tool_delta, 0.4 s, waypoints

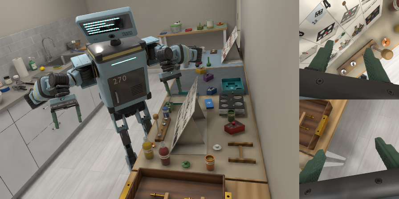R -451 482 844, 16 77 -62, -96 -1 -27, 90. L 43 546 1118, 12 95 -29, -94 1 -35, 56. Base. Camera 1682, -8 45 89, 98 17 0

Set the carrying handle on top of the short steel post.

R500500500 L466629576500462500500 B500500500
